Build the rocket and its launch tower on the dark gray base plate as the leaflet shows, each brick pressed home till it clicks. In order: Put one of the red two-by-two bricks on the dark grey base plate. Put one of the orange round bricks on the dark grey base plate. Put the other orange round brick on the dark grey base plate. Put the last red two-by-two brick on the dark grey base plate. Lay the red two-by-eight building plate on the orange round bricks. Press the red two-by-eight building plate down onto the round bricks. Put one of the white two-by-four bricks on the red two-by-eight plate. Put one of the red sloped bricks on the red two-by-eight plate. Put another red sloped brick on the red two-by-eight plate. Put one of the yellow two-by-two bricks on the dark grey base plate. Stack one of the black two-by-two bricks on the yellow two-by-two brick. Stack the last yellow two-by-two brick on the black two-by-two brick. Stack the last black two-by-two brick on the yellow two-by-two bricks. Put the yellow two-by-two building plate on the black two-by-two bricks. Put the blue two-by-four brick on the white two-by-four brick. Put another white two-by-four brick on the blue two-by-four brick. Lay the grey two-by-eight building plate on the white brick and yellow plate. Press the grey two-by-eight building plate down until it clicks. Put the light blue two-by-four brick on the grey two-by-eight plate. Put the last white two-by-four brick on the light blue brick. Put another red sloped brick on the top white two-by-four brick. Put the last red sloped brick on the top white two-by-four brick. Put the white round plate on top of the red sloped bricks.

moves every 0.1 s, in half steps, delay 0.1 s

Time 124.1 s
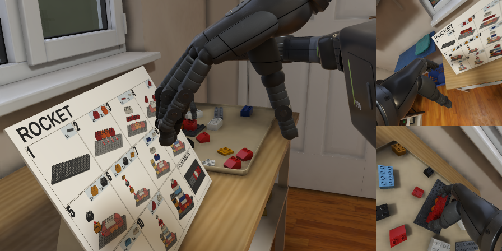C519 R490589530508600496409509540081t515499624i524594626m506596624r490540566l479539559e574546568 L507534340500600500599500489096t515512623i521394624m504394625r487393622l472396602e580534301

R503504503m500499502
R498492504
R500482503
R512470498
R531464490e508480504
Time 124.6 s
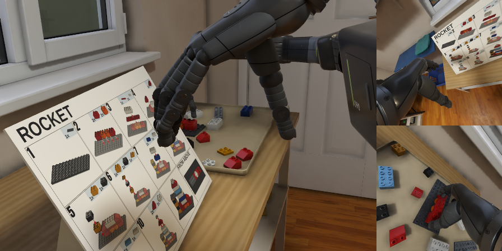C519 R490587531511599495409512540081t515499624i524595626m506595626r490540566l479539559e573546568 L507534341500600500599500489096t515512623i521394624m504394625r487393622l472396602e579534301

R554472478
R572490471m500500499
R565512474
R544524484
R519530492
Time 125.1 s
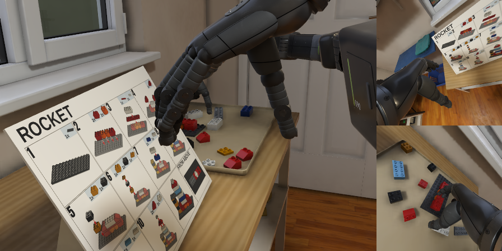C519 R503585525511599495409512540081t515499624i524594626m506595625r490540566l479539559e579543571 L507533341500600500599500489096t515512623i521394624m504394625r487393622l472396602e580534301

R510530497
R506524498
R506518498
R506520498
R507522499m500502501
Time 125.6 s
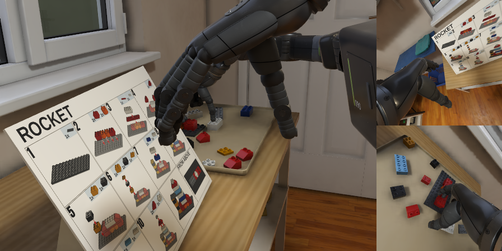C519 R504589525510599495409511540080t515499624i524594626m506594624r490540566l479539559e581545571 L507533341500600500599500489096t515512623i521394624m504394625r487393622l472396602e580534301

R503512500m500502502
R501500502
R495488504
R495478504m500502502
R497470503
